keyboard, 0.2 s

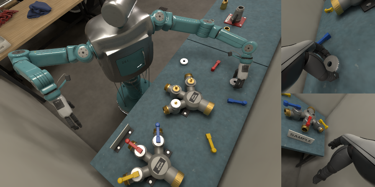R -397 636 261, 0 100 0, 47 0 -88, 96, tips 15 -12 123, 21 106 124, 4 106 125. L 507 859 535, 0 100 0, 14 0 99, 51, tips 15 -12 124, 24 -79 125, 6 -78 125. Base. Camera 878, -11 86 50, 99 12 0

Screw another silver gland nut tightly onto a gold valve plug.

L> a7 r30 x15
